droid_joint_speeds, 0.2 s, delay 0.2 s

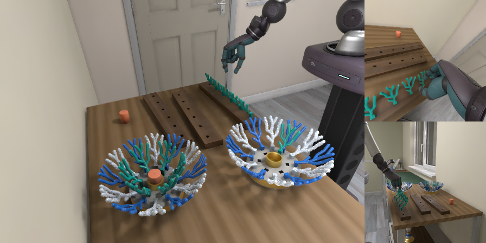R joints 69 20 29 139 7 -16 3, 364 -205 157, 18 16 -97, 64 -77 -1, 10, tips 15 29 124, 15 65 126, 7 43 74, -10 40 66, -21 39 60. Torso joints 729. Base. Camera 810 531 508, -25 -78 -57, -94 34 -6

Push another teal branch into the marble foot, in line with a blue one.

[-0.28, 0.55, -0.34, -0.32, 0.69, -0.32, 0.00, 0.89, 0.000, 0.000, 0.000, 0.000, 0.000, 0.000, 0.000, 0.000, 0.000, 0.000, 0.000, 0.000, 0.000, 0.000, 0.000, 0.000, 0.000, 0.000, 0.00]
